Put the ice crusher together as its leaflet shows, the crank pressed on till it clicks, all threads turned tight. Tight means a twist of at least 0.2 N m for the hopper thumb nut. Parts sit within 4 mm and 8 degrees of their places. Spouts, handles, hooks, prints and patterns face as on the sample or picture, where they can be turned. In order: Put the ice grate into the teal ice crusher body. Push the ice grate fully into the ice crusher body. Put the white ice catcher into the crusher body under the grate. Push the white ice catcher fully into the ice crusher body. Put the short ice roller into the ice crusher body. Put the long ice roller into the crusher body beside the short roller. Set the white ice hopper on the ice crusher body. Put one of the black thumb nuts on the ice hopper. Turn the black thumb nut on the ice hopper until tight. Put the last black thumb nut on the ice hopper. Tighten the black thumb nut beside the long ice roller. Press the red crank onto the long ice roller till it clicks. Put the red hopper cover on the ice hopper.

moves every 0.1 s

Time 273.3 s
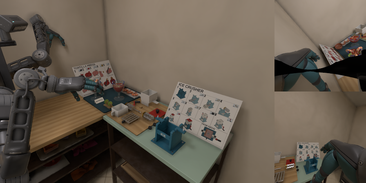C525 R448576401538579547591458498096t515488623i521606624m504606625r487607622e391627337 L326556598500600500429500430096t515512623i521394624m504394625r487393622e333566523

hold
B504500499
B515500496
B529500492
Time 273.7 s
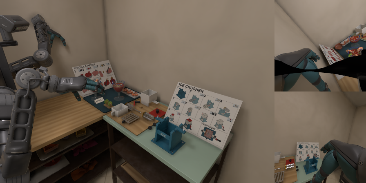C525 R449576401538580547591458498096t515488623i521606624m504606625r487607622e392627338 L328556599500600500429500430096t515512623i521394624m504394625r487393622e335566525

B543500488
B554501486
B560501484
B562502483
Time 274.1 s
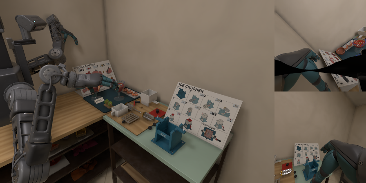C525 R465576412540579546590458494096t515488623i521606624m504606625r487607622e403627349 L353556615500600500425500433096t515512623i521394624m504394625r487393622e353566538

B560503483
B555503485
B545503488
B532502492
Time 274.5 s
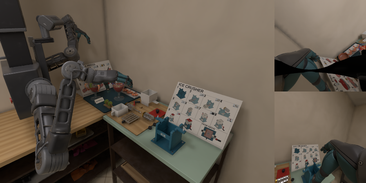C525 R479576422542579544590458490096t515488623i521606624m504606625r487607622e415627362 L376555630500600500423500436096t515512623i521394624m504394625r487393622e374566553

B517501495
hold
hold
hold
